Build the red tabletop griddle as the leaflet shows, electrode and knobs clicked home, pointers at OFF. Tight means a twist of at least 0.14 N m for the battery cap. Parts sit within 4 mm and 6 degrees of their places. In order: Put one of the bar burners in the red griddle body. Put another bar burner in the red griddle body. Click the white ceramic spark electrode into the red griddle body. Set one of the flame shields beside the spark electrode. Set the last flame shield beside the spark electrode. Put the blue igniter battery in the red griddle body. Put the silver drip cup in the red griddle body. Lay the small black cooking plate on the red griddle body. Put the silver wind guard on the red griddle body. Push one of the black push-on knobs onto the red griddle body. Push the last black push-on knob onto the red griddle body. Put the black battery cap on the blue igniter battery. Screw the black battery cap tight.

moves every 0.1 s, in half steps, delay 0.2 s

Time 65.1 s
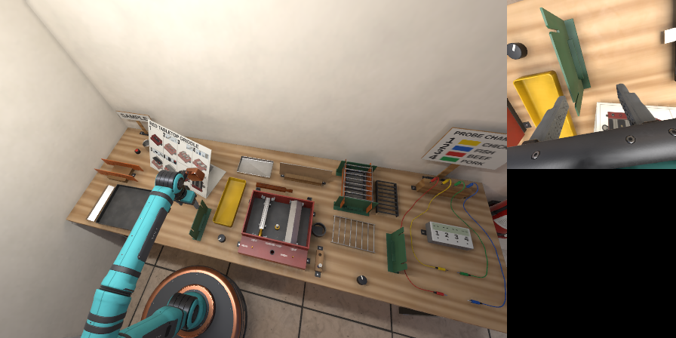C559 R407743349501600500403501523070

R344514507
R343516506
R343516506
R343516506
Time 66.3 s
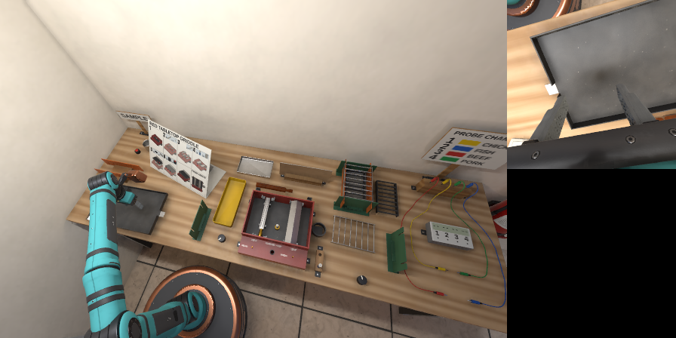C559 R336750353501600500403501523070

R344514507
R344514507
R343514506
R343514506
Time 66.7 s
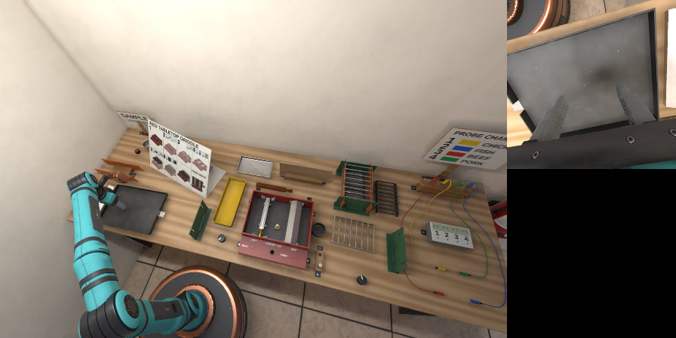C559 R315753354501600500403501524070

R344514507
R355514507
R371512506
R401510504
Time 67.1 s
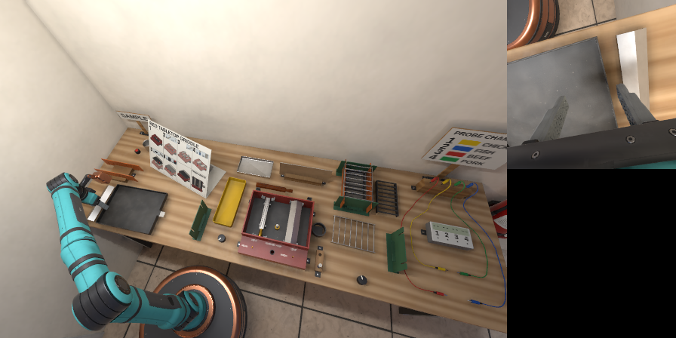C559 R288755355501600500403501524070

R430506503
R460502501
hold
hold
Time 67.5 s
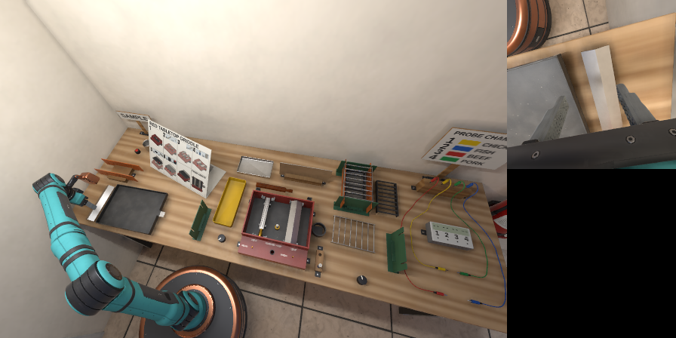C559 R272757356501600500403501524070

hold
R499496497
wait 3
R497516501
R495536506
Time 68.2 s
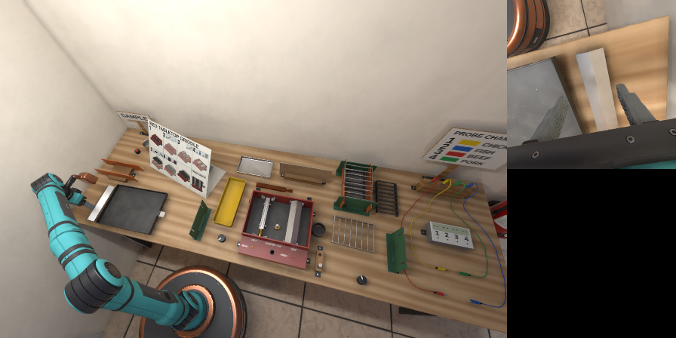C559 R271757356500600500403500524070

R493564510
R492580512502498501500
R496582509
R497572505
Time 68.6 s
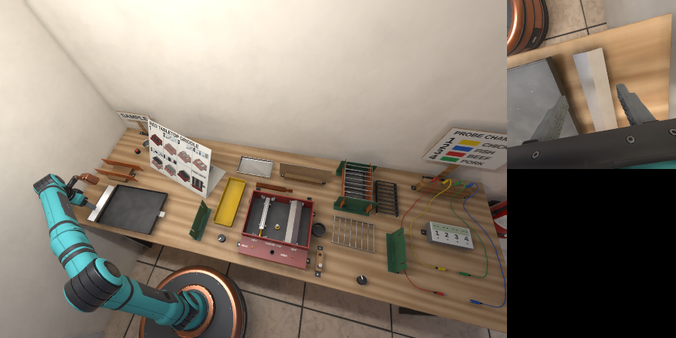C559 R270762357500600500403500524070

R501556503
R502540501500500500500
hold
R503510499
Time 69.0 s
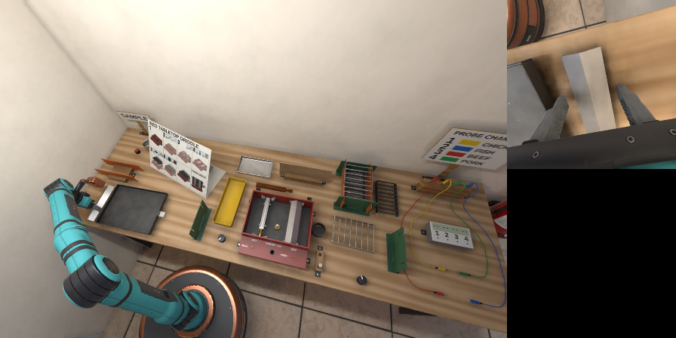C559 R269773358500600500403500523070

hold
hold
R501498498
hold
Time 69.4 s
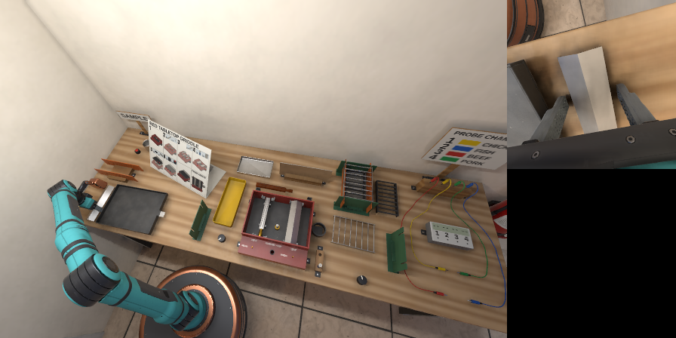C559 R269777359500600500403500523070

R501498498500500500460
R501496498500500500460
R501496498500500500460
R501496498500500500460
R501496498500500500490
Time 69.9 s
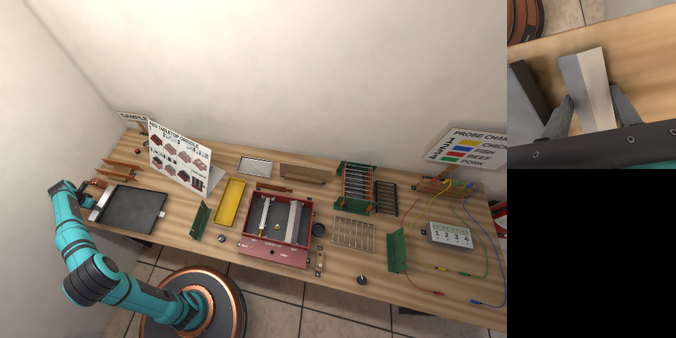C559 R269777359500600500403500523052

R501496498500500500490
R501494498500500500490
R501478498
R502456496
R504422497
R506396496502500501500
R518372495
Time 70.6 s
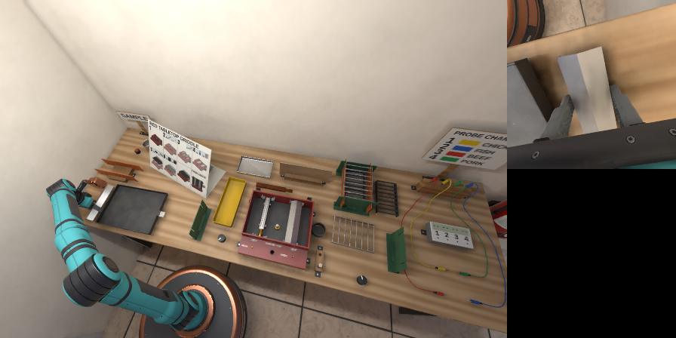C559 R269774359500600499403500523052

R532360493
R555360490
R578372488
R605394483
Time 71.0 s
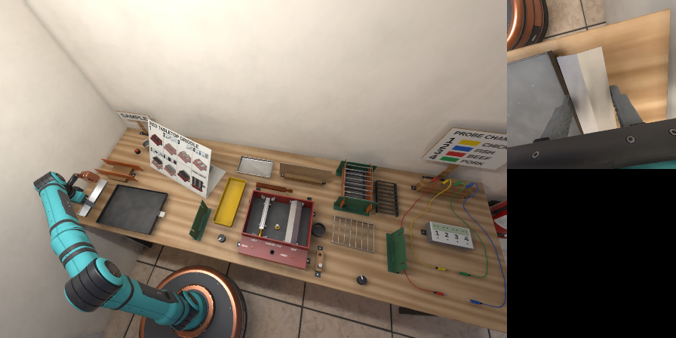C559 R272756358500600500403500523052

R624418481
R640446479
R647468478
R652488476
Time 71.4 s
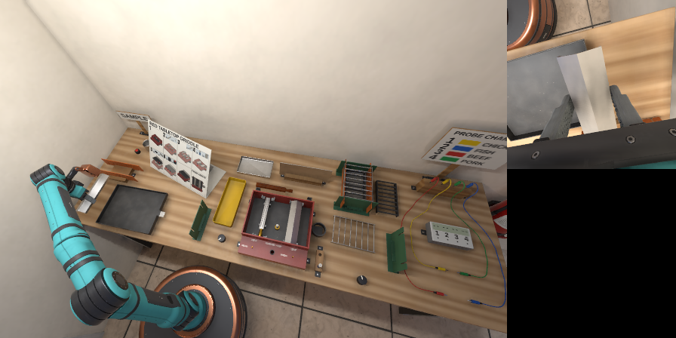C559 R285741357499600500403500523052

R654498477
R654502477
R656504478
R657506476
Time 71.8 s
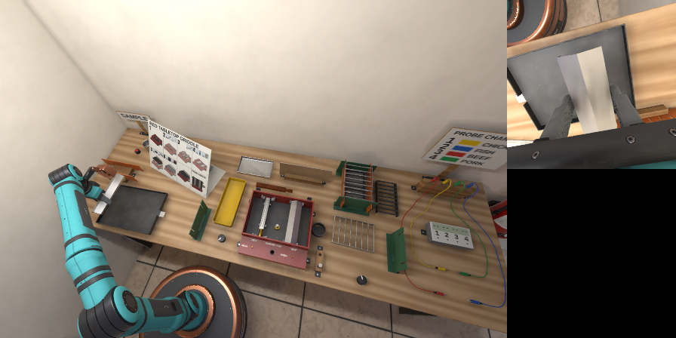C559 R311738353499600500403499523052

R657506476
R655506475
R654504477
R654506477
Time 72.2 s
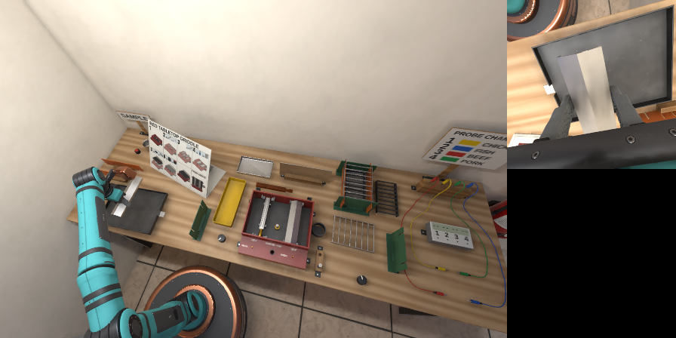C559 R334739350499600500403499523052

R656506478
R656506478
R656506478
R654504477
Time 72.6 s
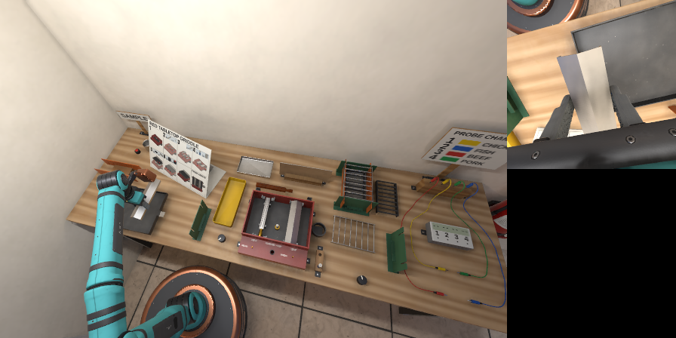C559 R355740348499600500403499523052

R654506477
R656506478
R656506478
R656506478
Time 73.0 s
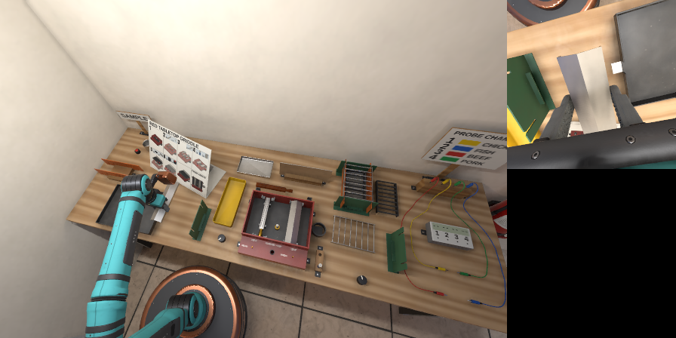C559 R382741344499600500403499523052

R656506478
R656506478
R656506478
R655506480
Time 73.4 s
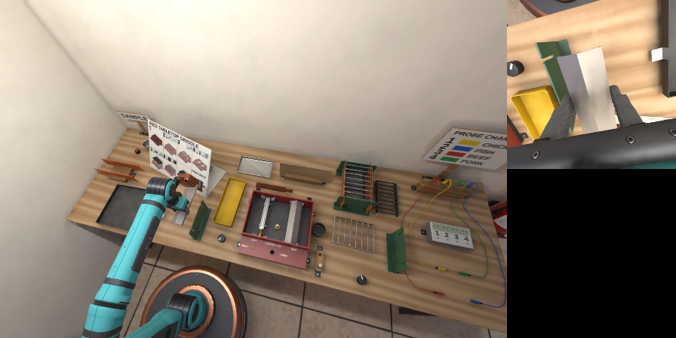C559 R405742341499600500403499523052

R655506480
R656506478
R656506478
R654506477
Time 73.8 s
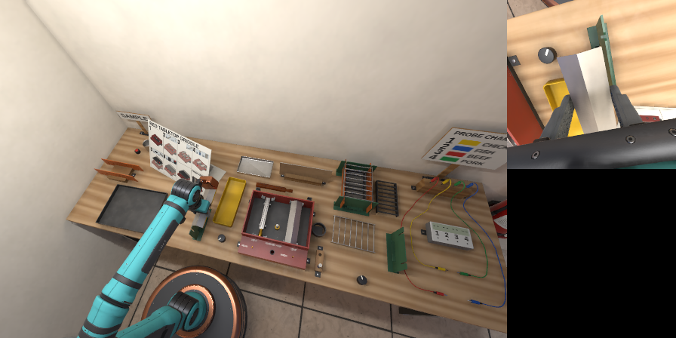C559 R426743339499600500403499523052

R656506478
R656506478
R656506478499502497500
R656506478
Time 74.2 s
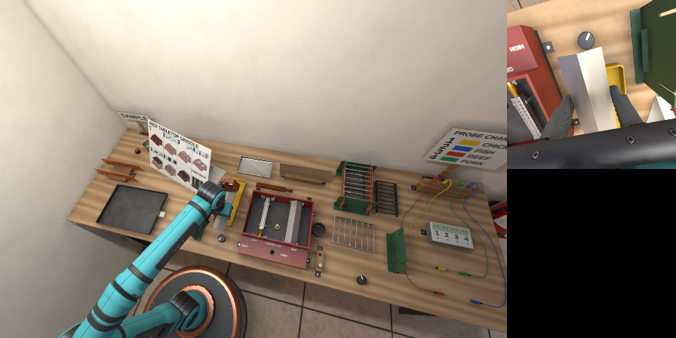C559 R453744335499600500403499523052

R654506477
R644506479
R628504480501500498500
R599504487
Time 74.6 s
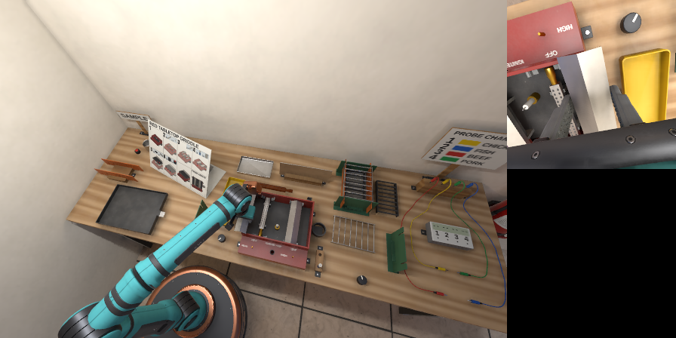C559 R476746332499600500403499524052

R571502489
R542500495
hold
hold
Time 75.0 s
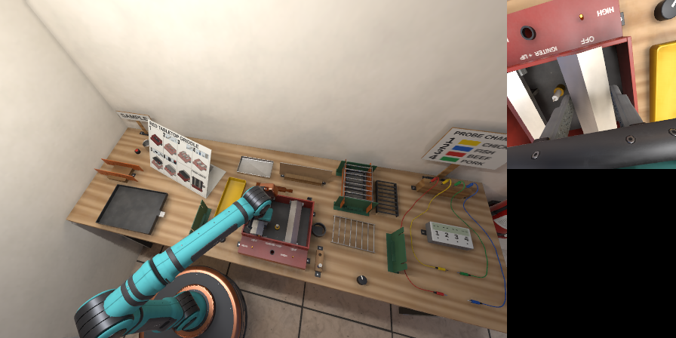C559 R492746330499600500403499524052

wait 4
R496496500
R494496499
hold
hold
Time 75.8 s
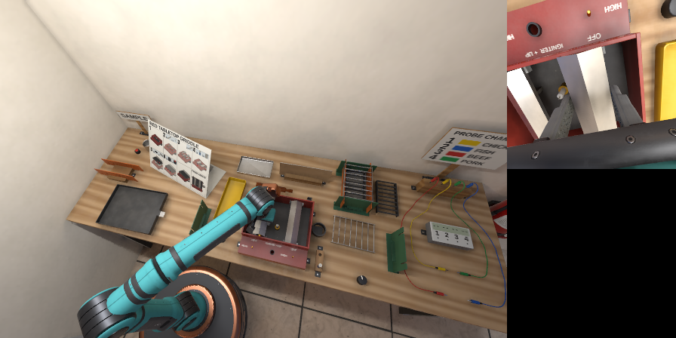C559 R494747330500600500403500524052

hold
hold
R499510506
R499526511501498498500
R501548512
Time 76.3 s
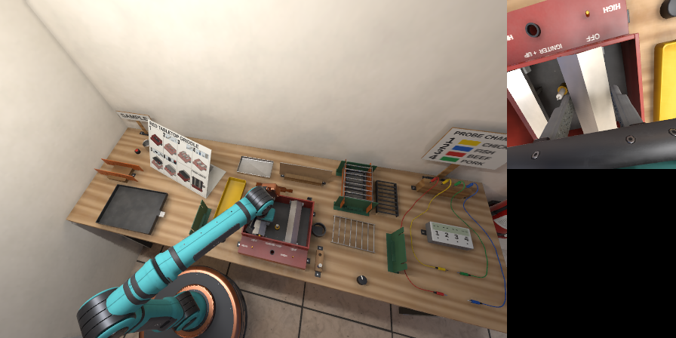C559 R493747330500600500403500524052

R499560506
R499558502
R498548499
R498538499
